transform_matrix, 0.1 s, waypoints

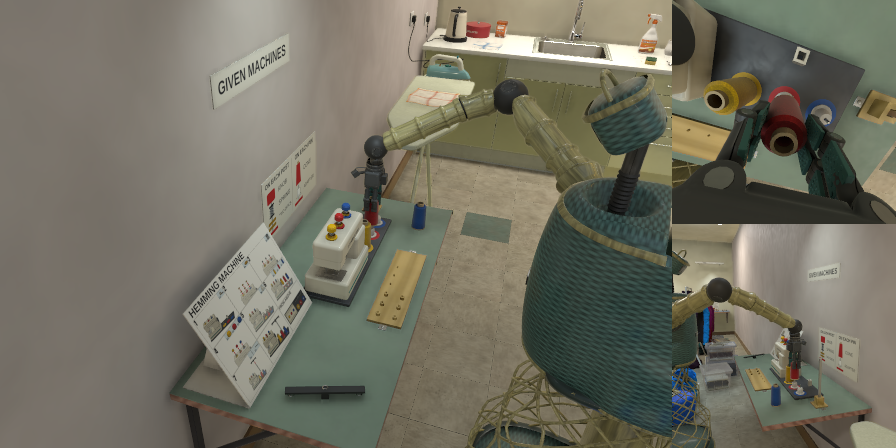R 837 -348 902, 0 1 -100, 21 -98 -1, 48. Base. Camera 96 1275 1933, 41 -74 -54, -87 -49 2
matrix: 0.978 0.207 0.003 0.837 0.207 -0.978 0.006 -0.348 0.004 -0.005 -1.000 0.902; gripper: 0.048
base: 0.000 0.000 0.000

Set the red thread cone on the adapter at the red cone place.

matrix: 0.978 0.207 0.010 0.837 0.207 -0.978 0.009 -0.348 0.011 -0.006 -1.000 0.894; gripper: 0.042
